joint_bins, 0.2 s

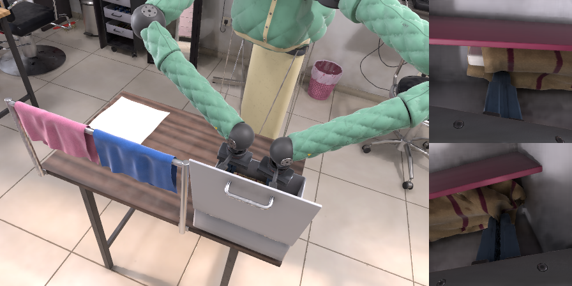R joints 77 -2 -110 80 88 -76 67, 645 251 802, -15 -11 -98, 29 -95 7, 3. L joints 83 63 -119 110 82 -59 54, 608 393 794, -12 -7 -99, 11 -99 6, 0. Torso joints 780. Camera 1330 587 1653, -62 -38 -69, -60 80 10

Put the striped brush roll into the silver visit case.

128 128 128 128 128 128 128 12 128 128 128 128 128 128 128 5 128
